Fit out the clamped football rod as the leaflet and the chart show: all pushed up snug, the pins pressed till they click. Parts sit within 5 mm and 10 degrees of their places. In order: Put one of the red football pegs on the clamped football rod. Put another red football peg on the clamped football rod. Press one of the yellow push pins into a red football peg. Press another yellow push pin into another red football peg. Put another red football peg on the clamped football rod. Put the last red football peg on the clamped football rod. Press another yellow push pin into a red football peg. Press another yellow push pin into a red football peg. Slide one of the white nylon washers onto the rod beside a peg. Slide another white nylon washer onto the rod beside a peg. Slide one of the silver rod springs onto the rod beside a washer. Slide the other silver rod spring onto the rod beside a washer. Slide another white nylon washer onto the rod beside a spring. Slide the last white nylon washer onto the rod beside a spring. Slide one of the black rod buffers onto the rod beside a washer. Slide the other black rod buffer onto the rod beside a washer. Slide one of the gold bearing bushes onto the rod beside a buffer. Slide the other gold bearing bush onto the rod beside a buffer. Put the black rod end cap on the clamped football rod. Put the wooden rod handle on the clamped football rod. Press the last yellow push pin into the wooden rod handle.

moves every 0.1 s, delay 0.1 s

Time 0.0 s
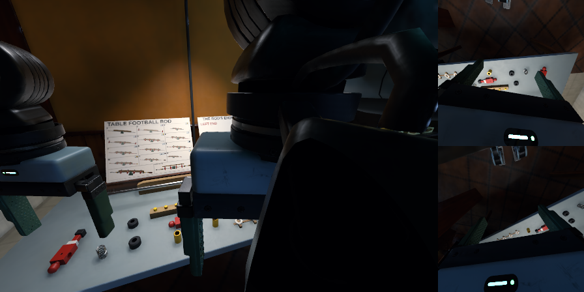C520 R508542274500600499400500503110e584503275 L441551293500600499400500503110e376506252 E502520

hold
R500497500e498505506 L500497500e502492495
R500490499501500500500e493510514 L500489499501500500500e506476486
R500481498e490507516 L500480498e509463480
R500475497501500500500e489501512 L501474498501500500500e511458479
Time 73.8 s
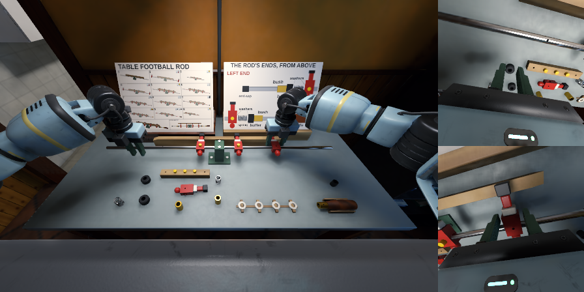C546 R558619360500600500600500500048e604551298 L428608338500600500598500482024e376562283 E500546

L544512478500539500525
L545513478500539500500
R500499500 L545514478500539500500
R500495500 L545516479500539500500
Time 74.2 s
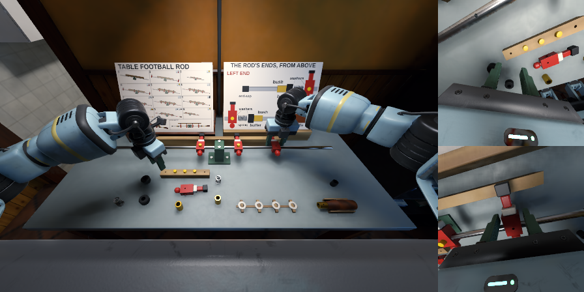C546 R558619360500600500600500500048e604551298 L448613329500600500571500429049e383566288 E500546

R500489500 L544517479500540500500
R500480500 L542517479500539500500
R500474500 L539516480500536500500
R500478499 L530513486500527500500
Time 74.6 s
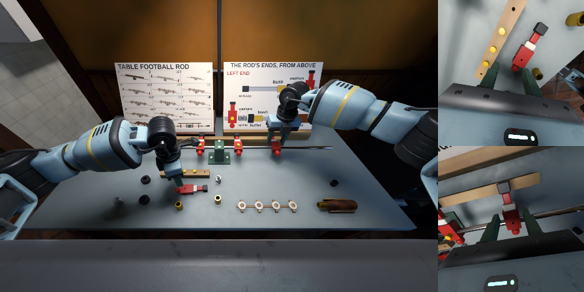C546 R558611360500600501600500500048e604547298 L466621319500600500519500402049e394571295 E500546

R499486499 L519510491500517500500
R499494500 L508505496500508500500
hold
R500499500
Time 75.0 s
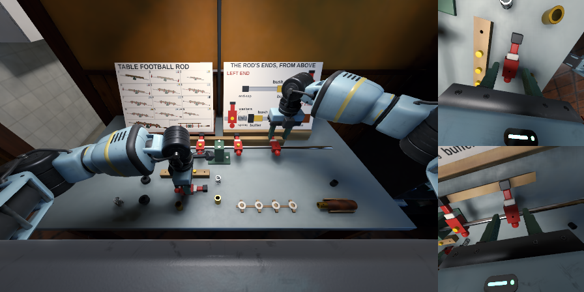C546 R558607360500600500600500500048e604545298 L471623317500600500503500400049e397572296 E500546

L500500500
hold
hold
L500503500500499500500
L501506500
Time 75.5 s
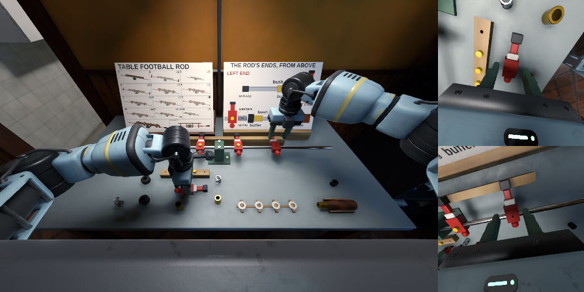C546 R558607360500600500600500500048e604545298 L471623317500600500504500400049e397573296 E500546

L501511500500498500500
L501515500
L501517500
L501516500
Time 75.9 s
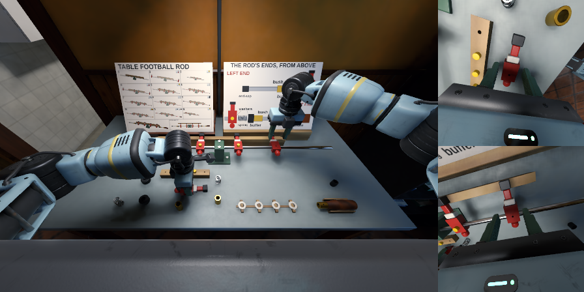C546 R558607360500600500600500500048e604545298 L472629317500600500506500400049e398576296 E500546

L500512501
L500507500
L500503500
hold
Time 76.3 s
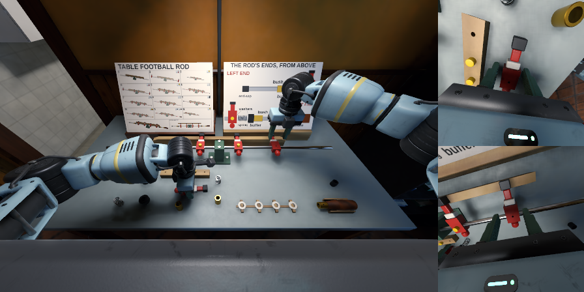C546 R558607360500600500600500500048e604545298 L472633317500600500506500400049e398577295 E500546

hold
L500500500500500500460
L500500500500499500460
L500500500500499500460
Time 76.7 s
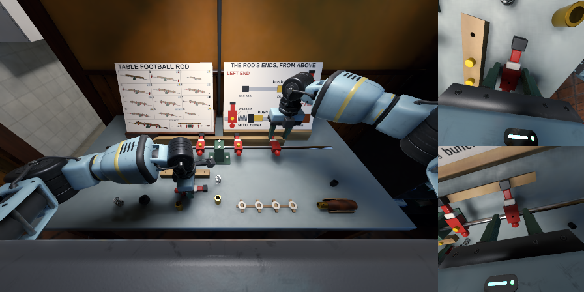C546 R558607360500600500600500500048e604545298 L472633317500600500506500400034e398577295 E500546

L500500500500500500466
hold
hold
L499496500
L497490502500498500500
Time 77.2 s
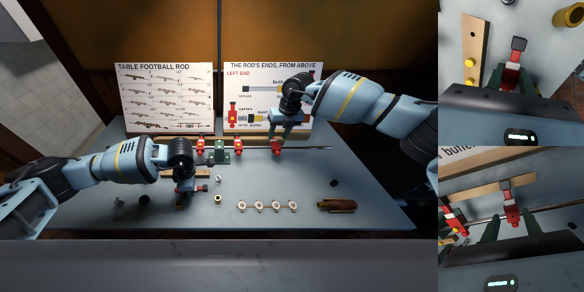C546 R558607360500600500600500500048e604545298 L472633317500600500506500400033e398577295 E500546

L492479509500494500500e494486503
L486471516500491500500
L479466522500487500500
L474465525499485500500
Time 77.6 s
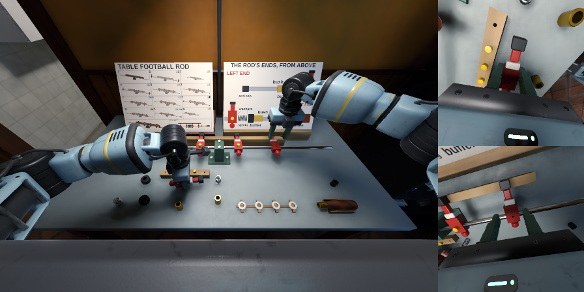C546 R558607360500600500600500500048e604545298 L466621323500600500520500402033e394570295 E500546

L470466527499484500500
L467468527500484500500
L465470527500484500500
L464472527500483500500
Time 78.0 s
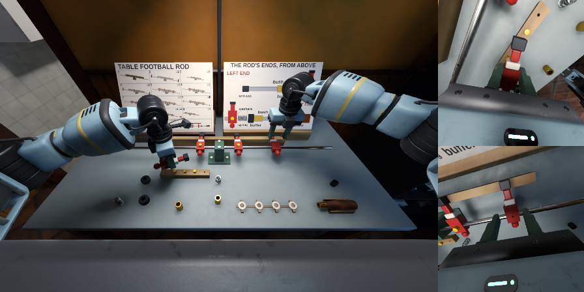C546 R558607360500600501600500500048e604545298 L452607335500600499543499410033e388562294 E500546

L462475527500483500500
L460477526501484500500
L458480525501484501500
L457483525500484501500
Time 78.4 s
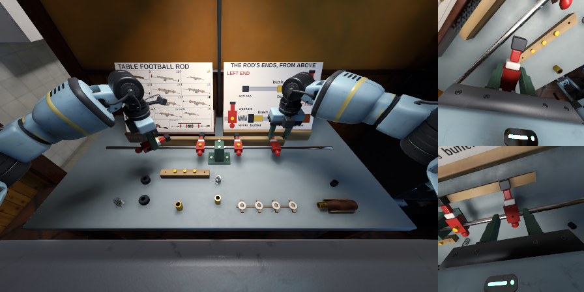C546 R558607360500600500600500500048e604545298 L434597347500600500565500424033e383556291 E500546

L456486524500484500500
L455488523500484500500
L453492522501484500500
L452496521501484500500
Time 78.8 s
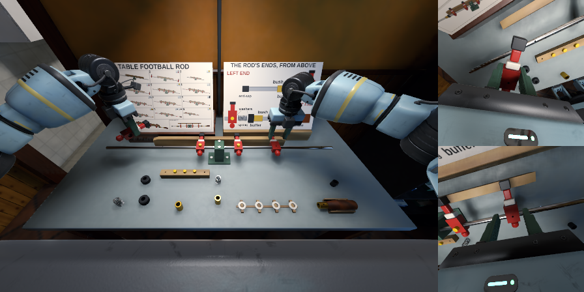C546 R558607360500600500600500500048e604545297 L414591357501600499582499442033e381553290 E500546

L452501518500484501500
L452506516500484501500
L452513514500484500500
L454519510500484500500
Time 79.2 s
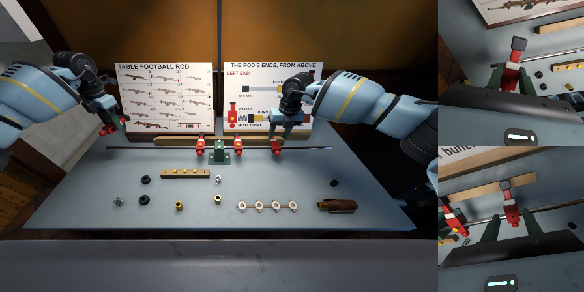C546 R558607360500600501600500500048e604545298 L393594365501600499593499464033e381552290 E500546

L457527505501484501500
L462533501501484501500
L469538495500485501500
L478539492500486500500
